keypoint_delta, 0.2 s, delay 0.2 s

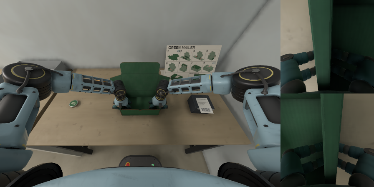R 118 593 332, -2 100 2, 100 2 0, 9, tips 19 -9 108, 19 16 108, -19 17 108, -19 -8 109. L -125 595 331, -5 100 2, 100 5 0, 9, tips 19 14 107, 19 -12 107, -19 -12 107, -19 14 107. Base. Head 0 52. Camera 602, 0 79 61, 100 0 0

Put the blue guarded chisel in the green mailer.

R503442495459500501541501501t500476507i500517509m500517508r500476507 L494434493540500503465498503t500519508i500480508m500480508r500519509 B500500500
